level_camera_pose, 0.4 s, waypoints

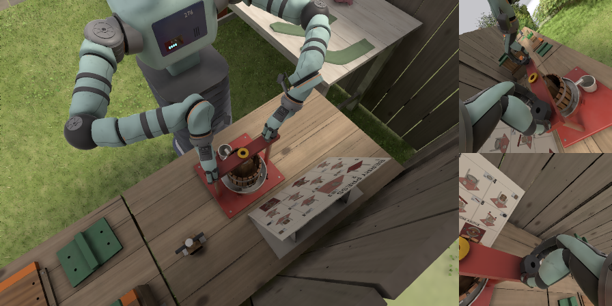R -86 698 277, 1 100 0, 12 0 -99, 34, tips 13 16 104, 18 62 105, 3 63 105. L 103 699 408, 1 100 1, 70 -1 72, 35, tips 14 -16 104, 18 -64 105, 3 -63 106. Base. Camera 966, -5 90 43, 100 5 0
R478674319501600500512500401034t500500500i500500500m500500500 L526675352501600501570499572035t500500500i500500500m500500500 B500500500

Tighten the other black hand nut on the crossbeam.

R478674319499600500572501430043t500495500i500506500m500506500 L525675352500600500492500600045t499505500i500496500m500495500
